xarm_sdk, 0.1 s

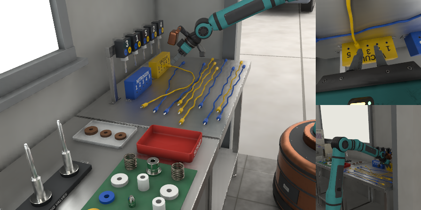R 823 264 869, 65 18 -74, -28 96 0, 31. Camera 93 1573 1349, 49 -76 -44, -85 -52 -6
arm.set_servo_cartesian([822.6, 263.7, 868.7, -179.8, 42.3, -163.8])
arm.set_gripper_position(237)

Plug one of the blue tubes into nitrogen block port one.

arm.set_servo_cartesian([805.5, 317.5, 872.6, -180.1, 41.7, -152.7])
